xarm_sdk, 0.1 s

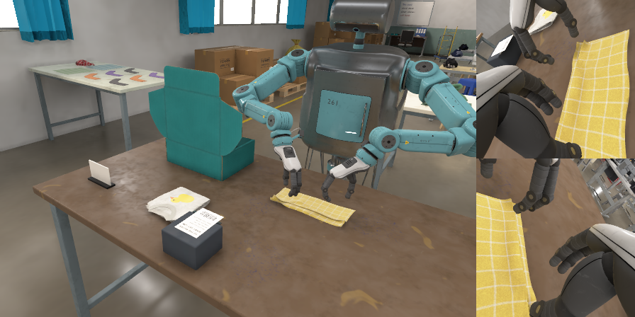R 539 -21 872, 0 0 -100, 68 73 0, 53, tips 15 13 124, 21 81 125, 4 81 126. L 494 125 872, 0 0 -100, -68 73 0, 54, tips 15 -12 124, 21 -81 126, 4 -81 125. Base. Camera 1413 340 1395, -76 -50 -42, -56 83 3
right.set_servo_cartesian([539.1, -21.1, 872.2, -180.0, -0.2, 137.2])
right.set_gripper_position(473)
right.move_thumb(15.1, 12.8, 124.4)
right.move_index(21.2, 80.9, 125.4)
right.move_middle(4.1, 81.4, 125.7)
left.set_servo_cartesian([494.2, 125.1, 871.6, -180.0, 0.0, -136.9])
left.set_gripper_position(478)
left.move_thumb(15.1, -12.5, 124.2)
left.move_index(21.2, -81.5, 125.6)
left.move_middle(3.9, -81.4, 125.0)
base.move(0.0, 0.0, 0.0)

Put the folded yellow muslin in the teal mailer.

right.set_servo_cartesian([538.1, -14.1, 869.2, -180.0, -0.2, 144.7])
right.set_gripper_position(528)
right.move_thumb(15.1, 9.5, 124.4)
right.move_index(21.2, 84.0, 125.4)
right.move_middle(4.1, 84.5, 125.7)
left.set_servo_cartesian([484.2, 116.1, 869.6, -180.0, 0.0, -144.4])
left.set_gripper_position(531)
left.move_thumb(15.1, -9.7, 124.1)
left.move_index(21.1, -84.6, 125.6)
left.move_middle(4.0, -84.5, 125.0)
base.move(0.0, 0.1, 0.0)
